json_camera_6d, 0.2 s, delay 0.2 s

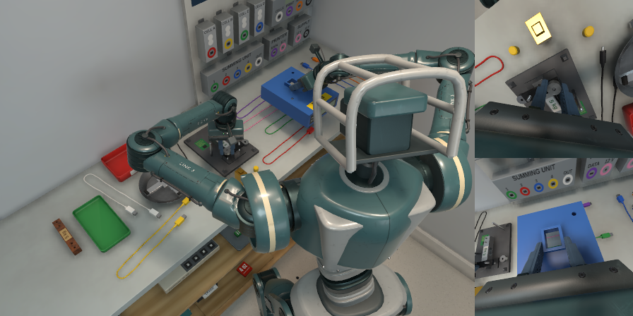R 210 -256 1302, -46 8 89, 73 -53 43, 41. L -35 -26 1262, 2 65 76, -100 4 -1, 25. Base. Camera 1003, -2 -65 -76
{"right": {"position": [0.210, -0.256, 1.302], "rotation": [-0.504, -0.843, -0.186, 0.732, -0.532, 0.425], "gripper": 0.041}, "left": {"position": [-0.035, -0.026, 1.262], "rotation": [0.039, 0.756, -0.653, -0.999, 0.043, -0.010], "gripper": 0.025}, "base": [0.000, 0.000, 0.000]}

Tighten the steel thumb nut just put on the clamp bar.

{"right": {"position": [0.210, -0.257, 1.301], "rotation": [-0.504, -0.843, -0.186, 0.732, -0.532, 0.425], "gripper": 0.031}, "left": {"position": [-0.034, -0.025, 1.261], "rotation": [0.031, 0.757, -0.653, -0.999, 0.043, 0.002], "gripper": 0.040}, "base": [0.000, 0.000, 0.000]}
